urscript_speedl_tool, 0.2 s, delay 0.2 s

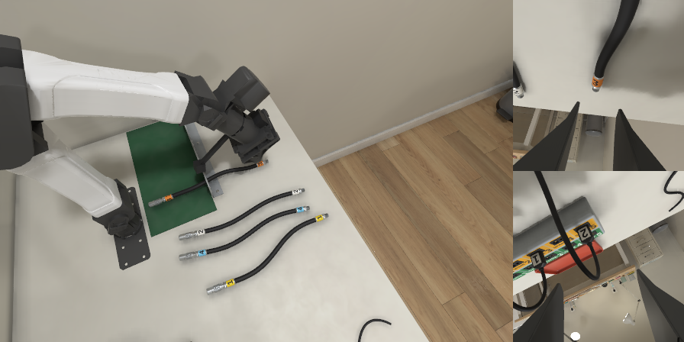R 124 494 -261, 72 60 36, -26 -25 93, 75. L -19 544 356, 50 84 21, -34 -3 94, 38. Camera 603, -2 87 49, 100 2 0

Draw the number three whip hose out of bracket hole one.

speedl(in_tool([0.000, 0.000, 0.000, 0.00, 0.00, 0.00]), a=5) # right
rq_move(0) # right
speedl(in_tool([-0.004, -0.002, 0.001, 0.00, 0.00, 0.00]), a=5) # left
rq_move(126) # left
